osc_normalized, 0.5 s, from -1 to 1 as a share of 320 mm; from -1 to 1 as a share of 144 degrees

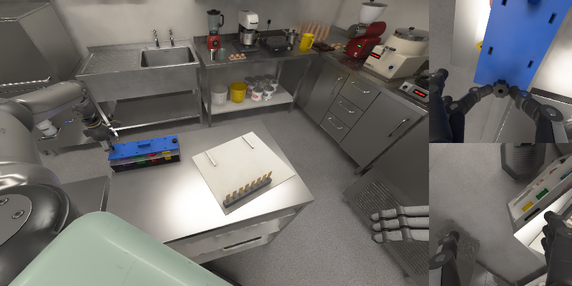R 378 -303 367, 0 0 -100, 0 100 0, 126, tips 0 -75 145, 23 74 147, 0 74 147, -23 74 147. L 406 737 122, 1 2 -100, -62 -79 -2, 24, tips 0 22 145, 23 -84 142, 0 -19 146, -23 -84 142. Base. Head 25 47. Camera 126 36 754, 61 29 -74, 43 -90 0

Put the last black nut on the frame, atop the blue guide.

[0.000, 0.000, 0.000, 0.000, 0.000, 0.000, -1.00, 0.000, 0.000, 0.000, 0.000, 0.000, 0.000, 0.000, 0.000, 0.000, 0.000, 0.000, 0.000, -0.003, 0.001, -0.031, 0.000, 0.000, 0.000, 0.86, 0.000, 0.000, 0.000, 0.000, 0.000, 0.000, 0.000, 0.000, 0.000, 0.000, 0.000, 0.000, 0.000, 0.000, 0.000, 0.000, 0.000]
